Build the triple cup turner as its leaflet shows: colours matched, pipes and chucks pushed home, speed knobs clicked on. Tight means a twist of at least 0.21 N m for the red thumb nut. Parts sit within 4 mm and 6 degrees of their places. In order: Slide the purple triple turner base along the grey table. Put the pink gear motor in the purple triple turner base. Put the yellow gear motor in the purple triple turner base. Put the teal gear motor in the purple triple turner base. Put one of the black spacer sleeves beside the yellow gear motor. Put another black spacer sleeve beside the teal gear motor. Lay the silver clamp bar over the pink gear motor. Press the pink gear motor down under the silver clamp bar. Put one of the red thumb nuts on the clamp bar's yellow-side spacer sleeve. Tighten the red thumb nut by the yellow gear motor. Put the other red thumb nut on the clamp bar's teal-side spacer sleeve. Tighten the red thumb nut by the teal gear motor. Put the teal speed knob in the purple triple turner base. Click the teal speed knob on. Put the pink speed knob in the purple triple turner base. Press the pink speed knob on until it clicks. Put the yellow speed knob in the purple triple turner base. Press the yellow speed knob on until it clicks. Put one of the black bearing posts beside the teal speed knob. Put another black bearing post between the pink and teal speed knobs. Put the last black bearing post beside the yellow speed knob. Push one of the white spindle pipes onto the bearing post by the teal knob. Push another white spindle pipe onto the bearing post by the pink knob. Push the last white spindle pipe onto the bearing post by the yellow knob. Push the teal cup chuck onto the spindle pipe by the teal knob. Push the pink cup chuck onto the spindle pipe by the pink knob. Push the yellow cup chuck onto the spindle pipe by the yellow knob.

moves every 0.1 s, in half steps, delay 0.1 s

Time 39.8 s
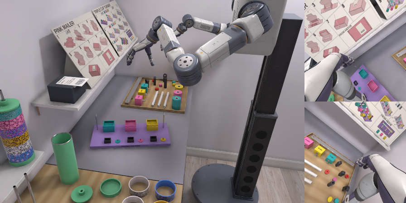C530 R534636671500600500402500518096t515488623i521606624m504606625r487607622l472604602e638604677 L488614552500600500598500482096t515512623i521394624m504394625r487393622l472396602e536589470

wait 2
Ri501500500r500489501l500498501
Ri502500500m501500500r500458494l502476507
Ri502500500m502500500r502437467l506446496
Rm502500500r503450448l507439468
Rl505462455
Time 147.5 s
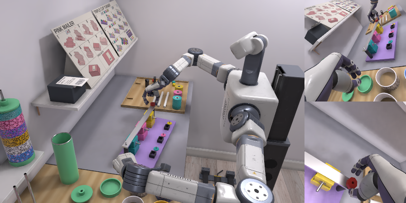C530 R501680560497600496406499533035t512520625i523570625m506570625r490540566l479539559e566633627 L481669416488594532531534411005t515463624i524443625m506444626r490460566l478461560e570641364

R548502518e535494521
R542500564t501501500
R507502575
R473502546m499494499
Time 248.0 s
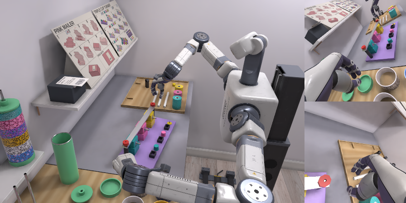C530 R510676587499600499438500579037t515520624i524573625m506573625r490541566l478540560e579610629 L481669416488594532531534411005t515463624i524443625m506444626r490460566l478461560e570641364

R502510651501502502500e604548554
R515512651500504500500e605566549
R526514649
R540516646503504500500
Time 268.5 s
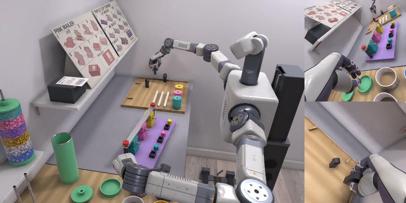C530 R508673688499600500400499504012t515532624i523560625m506560625r490541558l479541553e596628639 L481669416488594532531534411005t515463624i524443625m506444626r490460566l478461560e570641364

R498434406499504498500r499501498l500501498
R500468371500506500500
R498490352500506500500
R497504345500506500500
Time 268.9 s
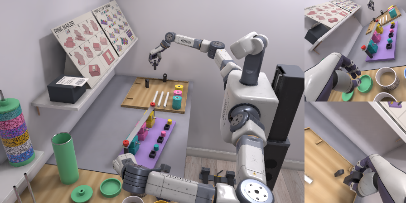C530 R508664668500600501400500508012t515532624i523560625m506560625r490542556l478542551e608627641 L481669416488594532531534411005t515463624i524443625m506444626r490460566l478461560e570641364

R496504343
R496504343498504501500e521502501
R497502342497504500500
R497504345497506500500
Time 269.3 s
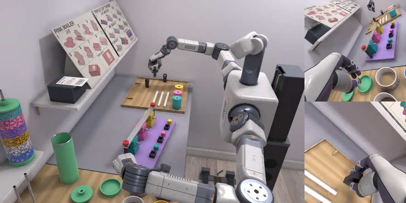C530 R507665638499600501401499511012t515532624i523560625m506560625r490542556l478542551e613628641 L481669416488594532531534411005t515463624i524443625m506444626r490460566l478461560e570641364

R498504346499506498500
R497504345499506498500e465470495
R497502345499506498500e451458491
R497502348e439452485
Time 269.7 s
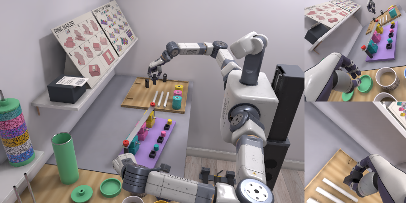C530 R506665609500600501401500515012t515532624i523560625m506560625r490542556l478542551e606623640 L481669416488594532531534411005t515463624i524443625m506444626r490460566l478461560e570641364

R497504348499506498500e423450478
R498504349e412444469
R498504346498506501500e401438455
R498502346498506501500e393436443
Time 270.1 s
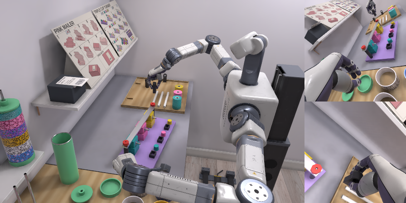C530 R506666581500600501402500518012t515532624i523560625m506560625r490542556l478542551e590612635 L481669416488594532531534411005t515463624i524443625m506444626r490460566l478461560e570641364

R498502346498506501500e386438428
R497502348499506498500e382442413
R495504346499506498500e384448399
R497504345499506498500e389454387
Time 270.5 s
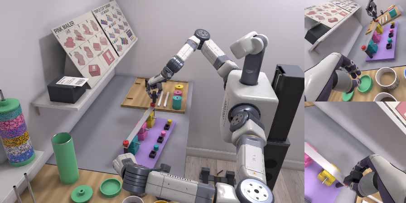C530 R505667552500600500402500522012t515532624i523560625m506560625r490542556l478542551e568601619 L481669416489594532531534411005t515463624i524443625m506444626r490460566l478461560e570641364

R497502348500506500500e399462376
R498502346e407468364
R497502348498504501500t501519494i499488496m500490496r500501500e420478361
R498504346498506501500e429486354
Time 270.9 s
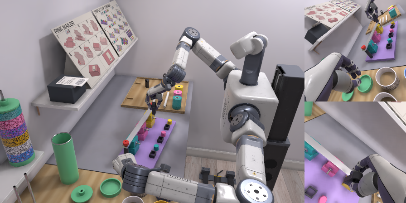C530 R505667523500600501403500525012t515532624i524560625m506560625r490542556l478542551e550595594 L481669416489594532531534411005t515463624i524443625m506444626r490460566l478461560e570641364

R498502346e442494354
R498502346500506500500e453500348
R497518355500506500500e454530359
R498548372500508500500e444582381
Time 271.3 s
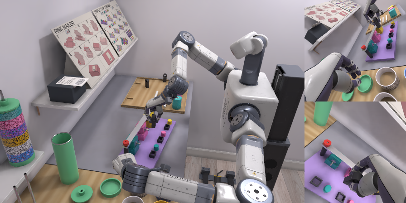C530 R504668495500600501404500529012t514531624i524558625m506560625r490543556l478542551e541595566 L481669416488594532531534411005t515463624i524443625m506444626r490460566l478461560e570641364

R499580405498508501500e438628419
R498602450498508501500t503521493i497490497m500491496e446648459
R499598486498506501500e463636489
R500576500e478604502
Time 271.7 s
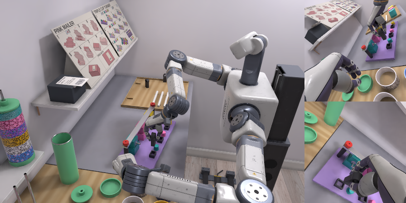C530 R504685482500600500406500534012t514532624i523559626m507560625r490543556l478542551e531620555 L481669416489594532531534411005t515463624i524443625m506444626r490460566l478461560e570641364

R501546502e489568506
R500522500e495536504
Re498514501
hold
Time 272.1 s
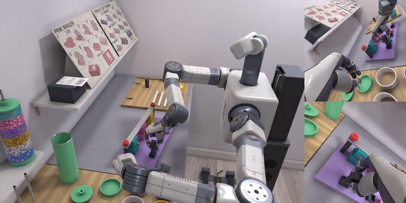C530 R504691482500600500406500534012t514532624i523559626m507560625r490543556l478542551e529629556 L481669416488594532531534411005t515463624i524443625m506444626r490460566l478461560e570641364

hold
R498498501500508503500e499514498
R498498501499516506500e498528494
hold
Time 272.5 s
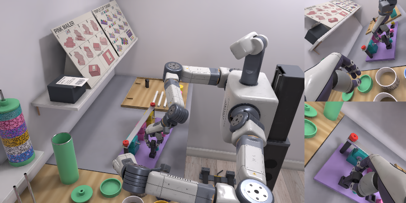C530 R504691482498600500408498538012t514532624i523559626m507560625r490543556l478542551e529632555 L481669416488594532531534411005t515463624i524443625m506444626r490460566l478461560e570641364

hold
hold
hold
R499504498498502501500
R499506498
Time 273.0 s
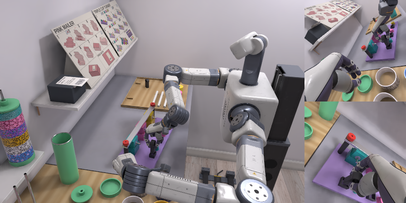C530 R504691482497600500409497541012t514532624i523559626m507560625r490543556l478542551e529633555 L481669416488594532531534411005t515463624i524443625m506444626r490460566l478461560e570641364

R499512498e499518496
R500514500e498528501
R500518500e498532501
R498522501e501534502 Le501510502
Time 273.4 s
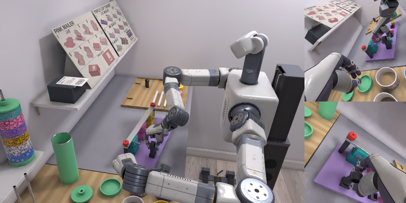C530 R504693482497600499409497541012t514532624i523559626m507560625r490543556l478542551e529637555 L481669416488594532531534411005t515463624i524443625m506444626r490460566l478461560e570640364

R498522501
R498518501
R500512500
hold
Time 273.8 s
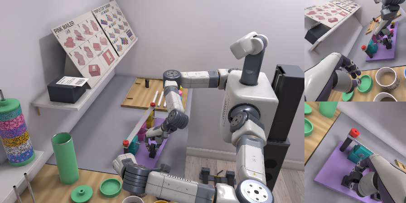C530 R504697482497600499409497541012t514532624i523559626m507560625r490543556l478542551e529641555 L481669416488594532531534411005t515463624i524443625m506444626r490460566l478461560e570641364

Rt504520493i499490496
hold
hold
Rt502511497i499495498m499495498
Rt499500500i499500500m500499500
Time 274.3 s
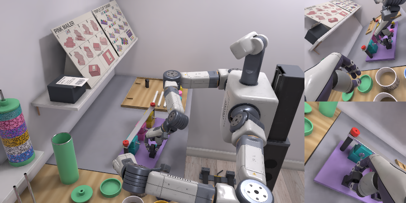C530 R504697482497600499409497541013t514531624i524558626m507560625r490543556l478542551e529641555 L481669416488594532531534411005t515463624i524443625m506444626r490460566l478461560e570641364

Rt500498500i499502500m500502500
Rt500496500i500504500m500504500
Rt501492500i500511500m500509500r500499502l500499501
Ri500509500m500508500r500497503l501497503
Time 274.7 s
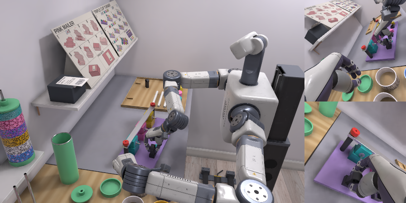C530 R503697482496600499409497541020t514528624i523562626m507563626r490543556l478542551e529641555 L481669416488594532531534411005t515463624i524443625m506444626r490460566l478461560e570641364

Rt501498500i500506500m500505500r500498506l501498505
Rr500499504l500499503
Rr500500503l500500502
Rr500500502l500500502
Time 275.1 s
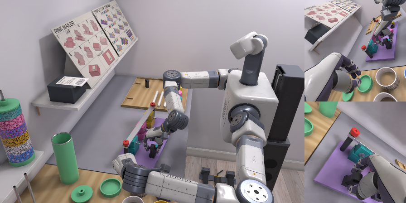C530 R503697482496600499409497541030t515524624i523570626m507570626r490540562l478539555e529641555 L481669416488594532531534411005t515463624i524443625m506444626r490460566l478461560e570641364

R500488500i500499500r500500502
R500470500r500500502l501500502
R504442499r500500502l501500502
R514420499r500500502e500452497
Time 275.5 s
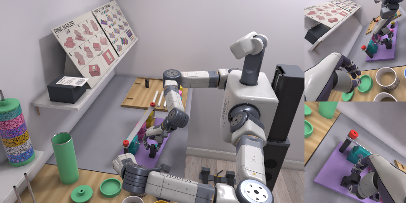C530 R504692482497600499409497541030t515524624i523569626m507570626r490540564l479539558e529639555 L481669416488594532531534411005t515463624i524443625m506444626r490460566l478461560e570641364

R532398497r500500502l500500502e505410496
R553382498500498500500l500500501e517358496
R558394527503494500500e525362524
R541422575504488499500e522416580
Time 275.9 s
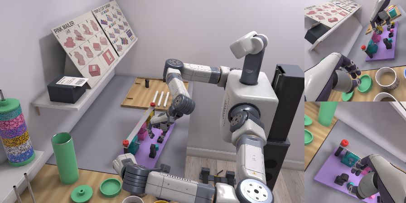C530 R512672483496600500408496540030t515524624i523569626m507570626r490540566l479539560e531617555 L481669416489594532531534411005t515463624i524443625m506444626r490460566l478461560e570641364

R515462622503482497500e518478633
R492494648503478497500e525506660
R483508653504476499500
R484514650506476498500
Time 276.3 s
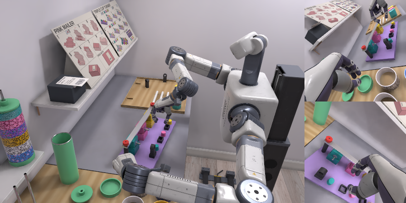C530 R512668508496600501404496527030t515524624i523569626m507570626r490540566l479539560e536615583 L481669416488594532531534411005t515463624i524443625m506444626r490460566l478461560e570641364

R484512648504478499500
R482514652506478501500e593526657
R482514655506478501500e610528650
R482512652506478501500e621530631
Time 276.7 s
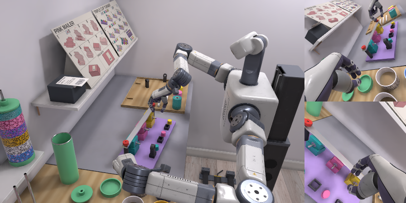C530 R509670536496600504401495513030t515524624i523569626m507570626r490540566l479539560e552620613 L481669416488594532531534411005t515463624i524443625m506444626r490460566l478461560e570641364

R484512650504478499500e630538618
R482512652504478499500e636534600
R482512652504478499500
R482512652506478501500
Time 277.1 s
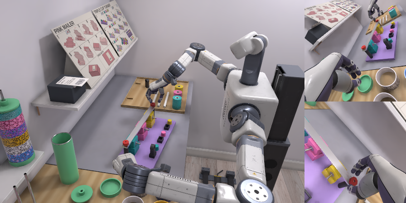C530 R506673564496600506400496498030t515524624i523569626m507570626r490540566l479539560e577627633 L481669416488594532531534411005t515463624i524443625m506444626r490460566l478461560e570641364

R484512650506476501500
R482512652506476501500
R482512652506476501500
R482512652506478501500
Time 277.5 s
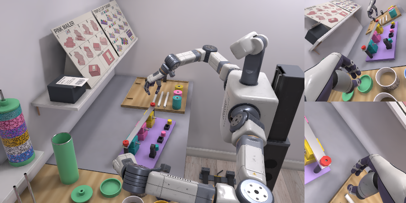C530 R503675593495600509401497483030t515524624i523569626m507570626r490540566l479539560e597633640 L481669416488594532531534411005t515463624i524443625m506444626r490460566l478461560e570641364

R482512652506478501500e553508508
R482512652506476501500
R482512652506476501500
R482514652506476501500
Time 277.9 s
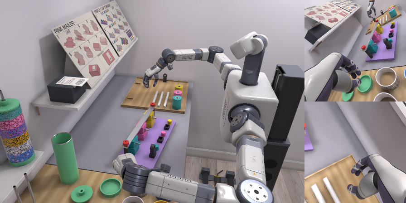C530 R499677621494599511405497469030t515524624i523569626m507570626r490540566l479539560e605634641 L481669416488594532531534411005t515463624i524443625m506444626r490460566l478461560e570641364

R482514652506478501500
R482512652506476501500
R483512646506476501500e447500492
R484512638506478501500
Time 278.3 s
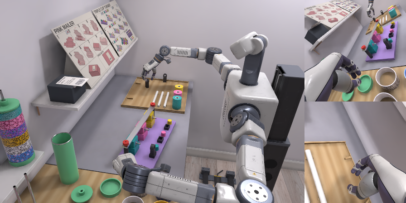C530 R496680649492599512411498455030t515524624i523569626m507570626r490540566l479539560e599636641 L481669416488594532531534411005t515463624i524443625m506444626r490460566l478461560e570641364

R485514626506482501500
R488528605506484501500
R490544583506488501500
R495550548
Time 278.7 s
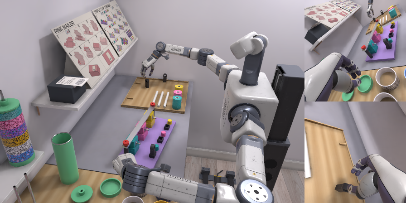C530 R494685670490599513416499445030t515524624i523569626m507570626r490540566l479539560e585638637 L481669416488594532531534411005t515463624i524443625m506444626r490460566l478461560e570641364

R499544521
R501526504
hold
hold
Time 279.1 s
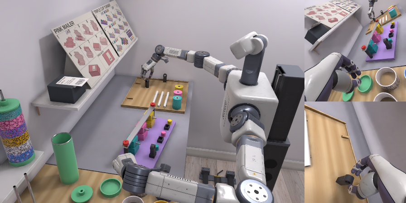C530 R493691672490599514417500445030t515524624i523569626m507570626r490540566l479539560e582640636 L481669416488594532531534411005t515463624i524443625m506444626r490460566l478461560e570641364

hold
R500502500
R501510502500498500500
R503524500
R500536500
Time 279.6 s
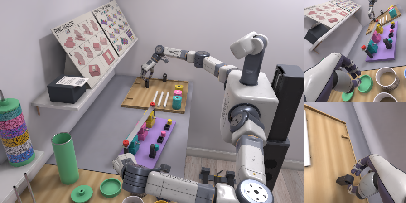C530 R493692673490598514417500444030t515524624i523569626m507570626r490540566l479539560e582641636 L481669416488594532531534411005t515463624i524443625m506444626r490460566l478461560e570641364

R500542500
R500540500502500499500
R500530500
R500516500
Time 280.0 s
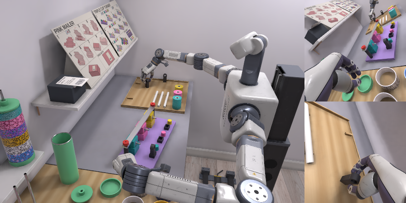C530 R494699673491598515417500444030t515524624i523569626m507570626r490540566l479539560e582644635 L481669416488594532531534411005t515463624i524443625m506444626r490460566l478461560e570641364

hold
hold
hold
Rt500505500i500494500m500494500
hold
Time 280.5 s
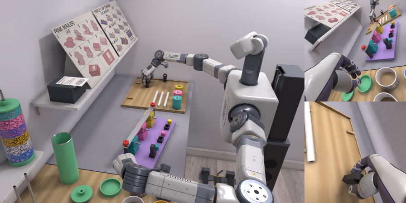C530 R494700673491598515417501444030t515524624i523569626m507570626r490540566l479539560e582644635 L481669416488594532531534411005t515463624i524443625m506444626r490460566l478461560e570641364

Rt500505500i500494500m500494500
Rt500505500i500494500m500494500
Rt500504500i500494500m500494500
Rt500502500i500493500m500494500
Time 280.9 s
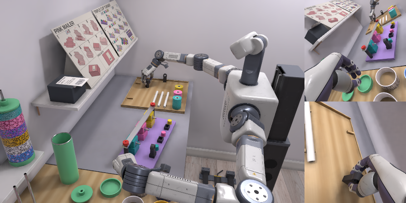C530 R494700673491598515417501444016t515530625i523561626m507562626r490540566l479539560e582644635 L481669416488594532531534411005t515463624i524443625m506444626r490460566l478461560e570641364

Rt500505498i500497498m499498498
Rt501514496i499495498m499495497r500500497l500501498
Rt502522492i498493496m499493495l501500497
Rt502521493i498491497m500492496r500500497l501500497
